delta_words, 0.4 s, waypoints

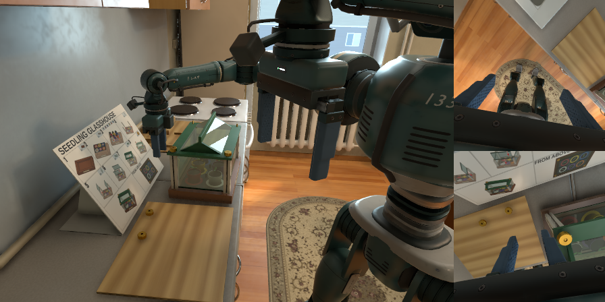R -197 391 833, 0 100 0, 17 0 99, 40. L 86 167 364, 0 100 0, -42 0 91, 110. Base. Camera 596, 1 42 91, 100 -2 0

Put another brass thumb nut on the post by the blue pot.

R left 19 down 48 near 31 ccw 38 L right 0 B500500500
